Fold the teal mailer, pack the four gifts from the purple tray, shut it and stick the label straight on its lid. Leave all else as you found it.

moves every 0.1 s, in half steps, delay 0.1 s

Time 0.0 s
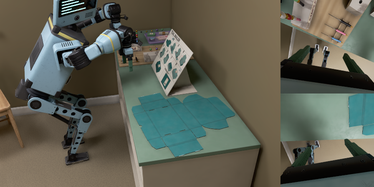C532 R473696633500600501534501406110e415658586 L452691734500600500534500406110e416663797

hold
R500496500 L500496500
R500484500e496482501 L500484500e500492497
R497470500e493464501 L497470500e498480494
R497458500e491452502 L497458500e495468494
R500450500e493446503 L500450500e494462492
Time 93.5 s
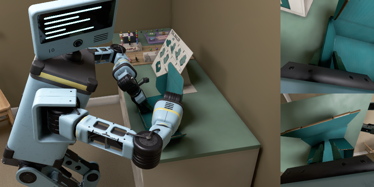C532 R520718506491595530402497478026e498665418 L506726566557581514523501403036e458674634

L499500498499500498504
hold
L500500500500500500504
hold
L500500500500500500504
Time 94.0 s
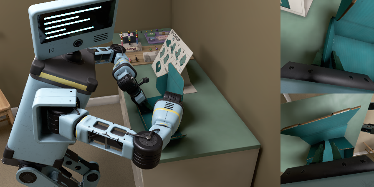C532 R520718506491595530402497478026e498665418 L506726566557581513523500403028e458674634

hold
L500500500500500500504
hold
L500500500500500500504
hold
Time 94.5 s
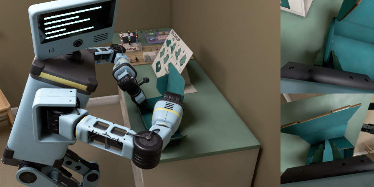C532 R520718506491595530402497478026e498665418 L506726566557581513523500403020e458674634

L500500500500500497504
hold
L500500500500500500504
hold
L500498500500500500504
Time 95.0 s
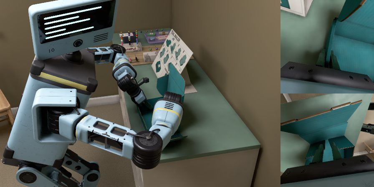C532 R520718506491595530402497478026e498665418 L506726566557581513523500403014e458674634

hold
L500500500500500500504
hold
L500500500499500498504
hold
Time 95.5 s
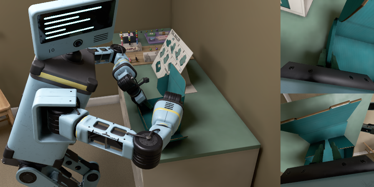C532 R520718506491595530402497478026e498665418 L506726566557581514523500403009e458674634

L500500500500500500504
hold
hold
hold
hold
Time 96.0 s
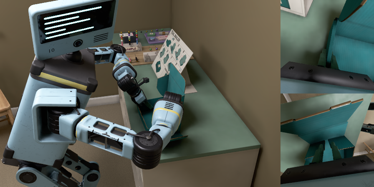C532 R520718506491595530402497478026e498665418 L506726566557581514523500403009e458674634

L500512500
L500524500e499506498
L500524500
L498530501
L498534501
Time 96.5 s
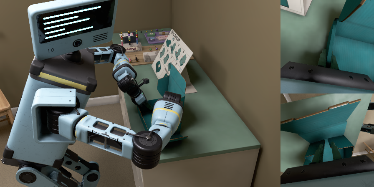C532 R519718506491595530402497478026e498665418 L507728566557581513523500403009e458674634

L498538501
L498540501
L498540501
L498540501
hold
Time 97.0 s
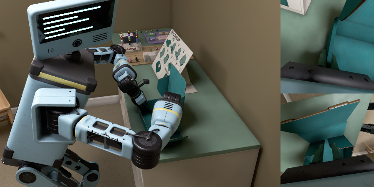C532 R519718506491595530402497478026e498665418 L507728566557581513523500403009e458675634

hold
L498542501
L498544501
hold
hold
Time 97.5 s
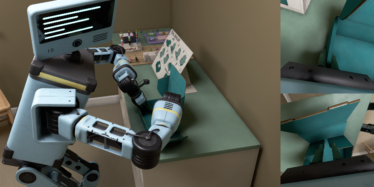C532 R519718506491595530402497478026e498665418 L506729566556582513523500403009e458675634

hold
hold
hold
hold
hold
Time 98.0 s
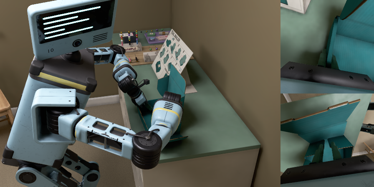C532 R519718506491595530402497478026e498665418 L506729566556582513523500403009e458675634

hold
hold
hold
hold
hold
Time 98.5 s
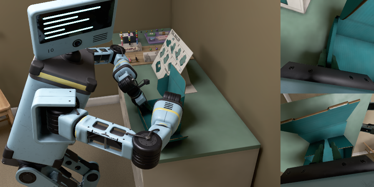C532 R519718506491595530402497478026e498665418 L506729566556582513523500403009e458675634

hold
hold
hold
hold
hold
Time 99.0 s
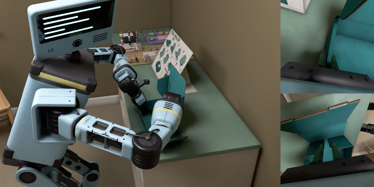C532 R519718506491595530402497478026e498665418 L506729566555582513523500403009e458675634

hold
hold
hold
hold
hold
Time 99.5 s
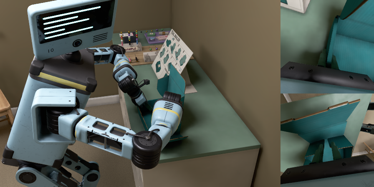C532 R519718506491595530402497478026e498665418 L506729566555582513523500403009e458675634

hold
hold
hold
L501538502
hold
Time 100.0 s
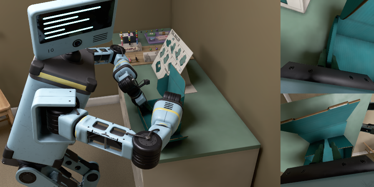C532 R519718506491595530402497478026e498665418 L506729566555582513523500403009e458675634

hold
R506478501500498500504 L501530502
R506456501500496497484e503472497 L501522502
R505456496501488494500 L501514502
R502468490502478493500 L501506502
R503476487504470492500
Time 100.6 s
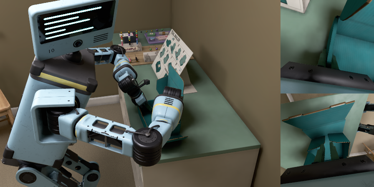C532 R520711506492595530403500474010e498661417 L506729566555582513523500403009e458676634

R501482486502466490500 L501506502
R501484486502466490500
R502486483502466490500
R502488480502466490500
R502490477501466489500
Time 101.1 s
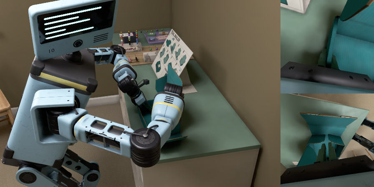C532 R520705502491595530416509446010e497659414 L506729566556582513523500403009e458676634

R502494477498466488500
R502496477494466489500
R502498477491466489500e498486494
R503500475490468488500
R504502473490468488500
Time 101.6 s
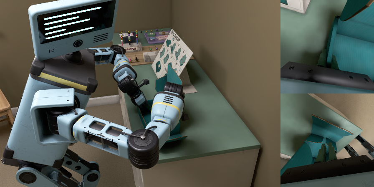C532 R521703496493597525439515422010e495657411 L506729566556582513523500403009e458676634

R506502472491466489500
R506502472491466489500
R505502471490468488500
R503502472490468488500
R504502473491468489500
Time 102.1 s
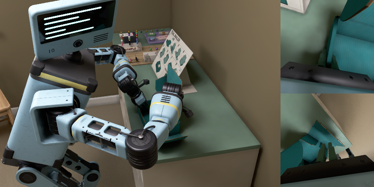C532 R522703488498599515468514406010e494656409 L506729566556582513523500403009e458676634

R506502472491468489500
R506502472490466488500
R506502472490466488500
R506502472491468489500e488490482
R507504477491468489500
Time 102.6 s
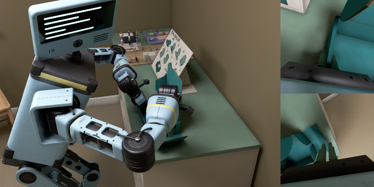C532 R523704481506600507500507400010e492655405 L506729566556582513523500403009e458676634

R505512481491470489500
R503540485494478492500
R502562490496488495500
R501548494
R502520499
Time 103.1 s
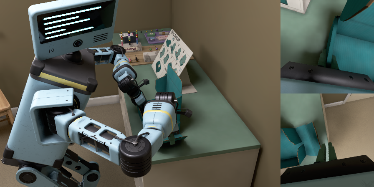C532 R524711476513599503523500403010e489657402 L506729566556582513523500403009e458676634

hold
R500502500
R500502500
hold
R500500503
R494500515
R491498528500500500506
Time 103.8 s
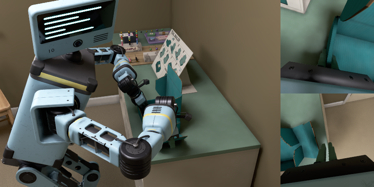C532 R524714476513599503523500403010e489658402 L506729566556582513523500403009e458676634

R491488533
R492478535500500500511
R494474533e517484525
R494474533500500500514e516482523
R493478536
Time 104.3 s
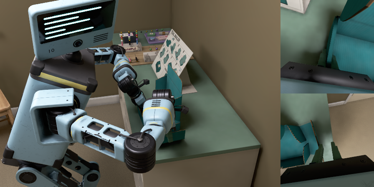C532 R522710483514599503523500403026e493656407 L506729566556582513523500403009e458676634

R493484539500500500515
R493490542
R493494542500500500516
R491500540
R493508536
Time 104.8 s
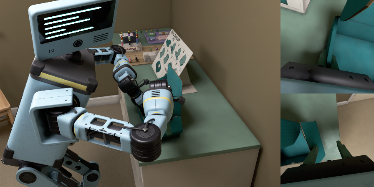C532 R519705494514599503523500403068e498654416 L506729566556582513523500403009e458676634

R494514533
R494518533
R492524535
R494526533500500500500e510506528
R494528528
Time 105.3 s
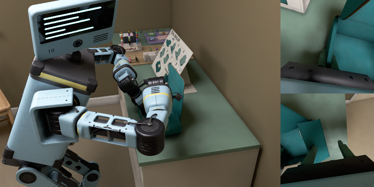C532 R517708503514599503523500403069e501656424 L506729566555582513523500403009e458676634

R496526521
R497520513
R501510507
hold
R501502502
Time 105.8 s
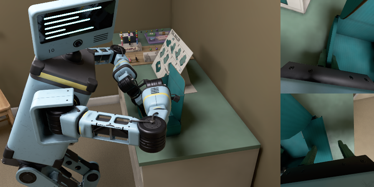C532 R516712507514599503523500403070e503658429 L506729566556582513523500403009e458676634

hold
R500502500
hold
R500504503504500502500
R499510511515498503500
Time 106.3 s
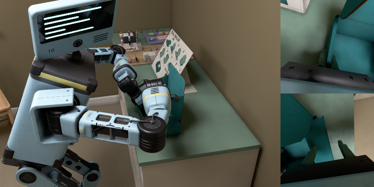C532 R516713507514599503523500403070e503658429 L506729566556582513523500403009e458676634

R498512520524496504524
R496512524525496506500
R496510527522496505505
R496504524513498503494
R496500521
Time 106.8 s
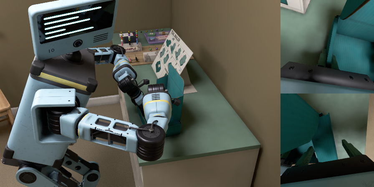C532 R515715513509597522525519405093e501663424 L506729566556582513523500403009e458676634

R496498521500500500494
R500504516
R501512507497500500494
R498520501494500499500
R499524498494500499494
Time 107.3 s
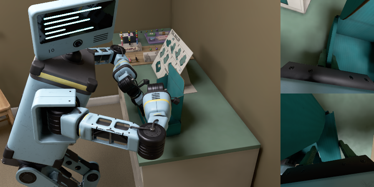C532 R514716517509597522525519405075e502664428 L506729566555582513523500403009e458676634

R502524499493502498500
R504524499493502495494
R506522498494502492500e503498510
R509522498494502492494
R513520497494502489500
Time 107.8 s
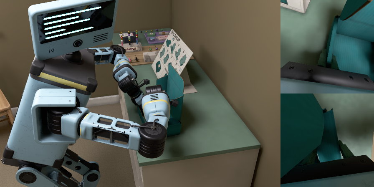C532 R515721516513598515525512404067e502665430 L506729566555582513523500403009e458676634

R521522494493502482494
R524520491494504474500
R526516484495506465500
R526514479497508461494
R525514477500508462500
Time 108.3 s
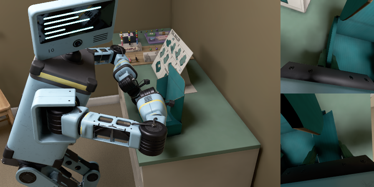C532 R517724516532594512526504403065e503665432 L506729566554583513524500403009e458676634

R525514477502508465500
R522512477500508472500e497508493
R522514477496508480500
hold
R517514476493508495500
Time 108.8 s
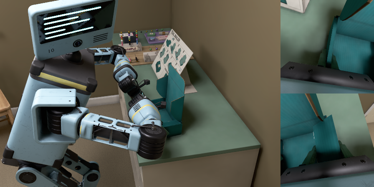C532 R520724515555582518526503404065e502667430 L507729565555583513524500403009e459676633

R517514476
hold
hold
R517516473493504498500
R517518471
R517518471493504498500
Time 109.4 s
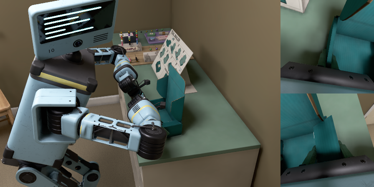C532 R520724515556581518527504404064e502667429 L507729565555583513524500403009e459676633

hold
hold
R509514482490506500500
R503512495490506503507
R497510505489506506500
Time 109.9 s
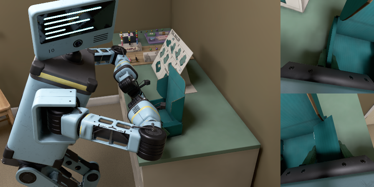C532 R520724515556581518527504404064e502668429 L507729564555583513524500403009e460676632

R493508513491506508504
R493510513491504515500
R499512506494502521500e503492510
R503514497496502521504e501492502
R503516495497502518504
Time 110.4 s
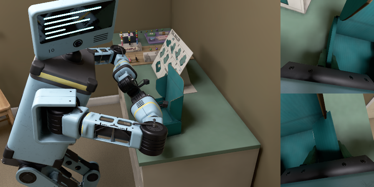C532 R519726517545589511525500403060e503667434 L506729566556582514524500403009e458676634

R503514495497502513504
R505508496498502507504
R505506496498502504504
R503506495500502503504
R505506493498500501504
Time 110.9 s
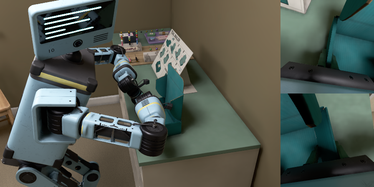C532 R519729516536593510524501403046e503667434 L506729566556582513524500403009e458676634

R505504493500500500504
R504502492499500498504
R502500493499500498504
R503500495500502500504
R502500496500502500505
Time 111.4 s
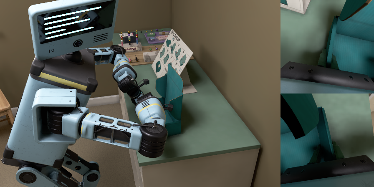C532 R519730514536593509525500403034e503668433 L506729565557582513523499403009e458676634

hold
hold
R506492495503500487500
R511486491506500475504
R516480487509502467500
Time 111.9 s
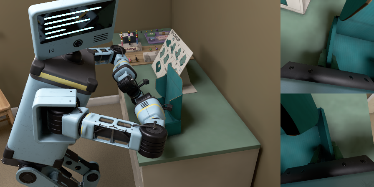C532 R519729514541591510524500403030e502668432 L506728565557581512522499403009e458676634

R516478487510502464504
R512484490506502475504
R509492492504500486504
R506496495499500493504
R503498495499500496504e502492499
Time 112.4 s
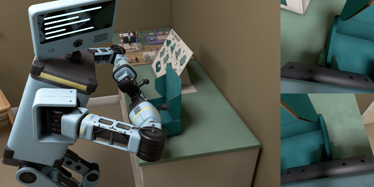C532 R521726512556582515524501403020e501669429 L507728565557581512523498403009e458676634

R505498496500500497504
hold
hold
R503498497499502498504
hold
